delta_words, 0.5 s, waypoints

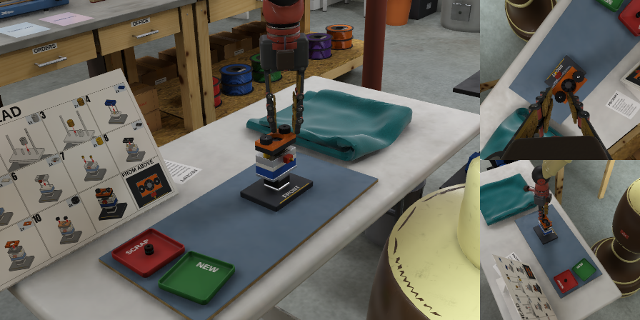R 67 467 1032, 0 100 0, -100 0 -1, 33. Camera 631, -3 47 88, 100 6 0

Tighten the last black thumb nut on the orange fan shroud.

R right 0 tipaway 0 close 15
